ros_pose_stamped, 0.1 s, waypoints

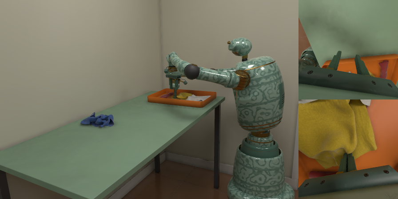R 685 -19 20, 10 1 -100, -26 97 -2, 2. L 553 263 162, -1 0 -100, 94 -35 0, 43. Base. Camera -280 1934 548, 51 -82 -24, -85 -52 -5
right_pose: {position: {x: 0.6845, y: -0.0188, z: 0.0199}, orientation: {x: -0.129, y: 0.990, z: -0.004, w: 0.049}}
right_gripper: {position: 0.0023}
left_pose: {position: {x: 0.5530, y: 0.2627, z: 0.1616}, orientation: {x: 0.821, y: 0.572, z: -0.004, w: 0.000}}
left_gripper: {position: 0.0430}
base: {forward: 0.0000, left: 0.0000, turn_left: 0.000}

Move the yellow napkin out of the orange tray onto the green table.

right_pose: {position: {x: 0.6844, y: -0.0180, z: 0.0221}, orientation: {x: -0.127, y: 0.991, z: 0.002, w: 0.046}}
right_gripper: {position: 0.0044}
left_pose: {position: {x: 0.5530, y: 0.2626, z: 0.1618}, orientation: {x: 0.824, y: 0.566, z: -0.004, w: 0.000}}
base: {forward: 0.0000, left: -0.0003, turn_left: 0.000}
